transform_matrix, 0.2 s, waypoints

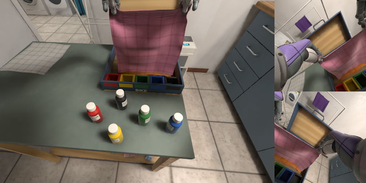R 574 -92 283, 21 1 -98, 98 6 21, 0, tips 16 49 124, 21 61 126, 4 59 125, -13 56 120. L 574 109 273, 21 -1 -98, -98 4 -21, 0, tips 14 -50 124, 21 -60 126, 4 -58 125, -13 -56 121. Base. Head 5 52. Camera 189 7 395, 61 5 -79, 9 -100 0
right matrix: -0.060 0.977 0.206 0.574 0.998 0.059 0.010 -0.092 -0.002 0.206 -0.979 0.283; gripper: 0.000; thumb: 0.016 0.049 0.124; index: 0.021 0.061 0.126; middle: 0.004 0.059 0.125; ring: -0.013 0.056 0.120
left matrix: -0.043 -0.977 0.209 0.574 -0.999 0.041 -0.012 0.109 0.003 -0.210 -0.978 0.273; gripper: 0.000; thumb: 0.014 -0.050 0.124; index: 0.021 -0.060 0.126; middle: 0.004 -0.058 0.125; ring: -0.013 -0.056 0.121
base: 0.000 0.000 0.000
head: 0.088 0.907

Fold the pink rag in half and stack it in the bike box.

right thumb: 0.017 0.064 0.118; index: 0.020 0.049 0.122; middle: 0.004 0.056 0.123; ring: -0.013 0.055 0.120
left matrix: -0.043 -0.977 0.209 0.574 -0.999 0.041 -0.012 0.109 0.003 -0.210 -0.978 0.274; thumb: 0.017 -0.064 0.118; index: 0.021 -0.047 0.122; middle: 0.004 -0.054 0.123; ring: -0.013 -0.056 0.120
head: 0.089 0.907
